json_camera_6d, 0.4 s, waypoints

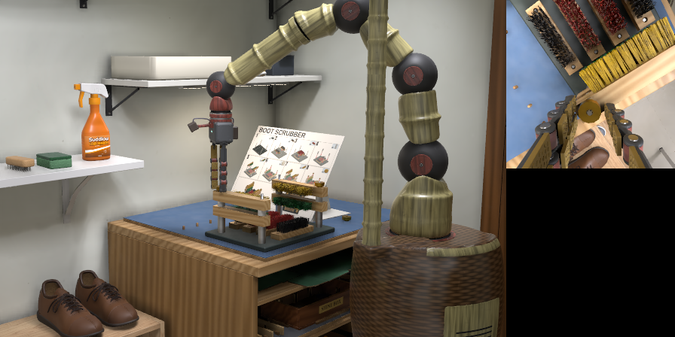R -92 42 1959, -1 98 17, 27 17 -95, 37. Base. Camera 541, 1 -99 -17
{"arm": {"position": [-0.092, 0.042, 1.959], "rotation": [0.962, -0.041, 0.271, 0.274, 0.169, -0.947], "gripper": 0.037}, "base": [0.000, 0.000, 0.000]}

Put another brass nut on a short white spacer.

{"arm": {"position": [-0.071, 0.016, 1.967], "rotation": [0.929, -0.044, 0.367, 0.369, 0.176, -0.913], "gripper": 0.037}, "base": [0.000, 0.000, 0.000]}
